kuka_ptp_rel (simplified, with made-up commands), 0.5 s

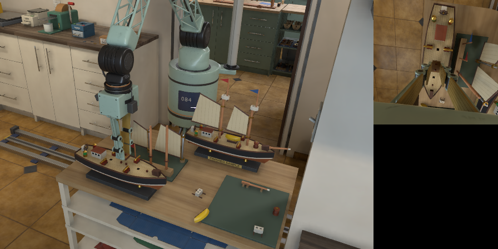R joints 10 45 94 2 41 95, 852 -137 954, 0 2 -100, -96 27 0, 27. Torso joints 157. Base. Camera 1814 217 1635, -87 -12 -49, -16 99 4

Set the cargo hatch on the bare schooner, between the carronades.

PTP_REL {A1 0.00, A2 0.91, A3 0.04, A4 -0.57, A5 -0.73, A6 0.80}
GRIP(0.1)
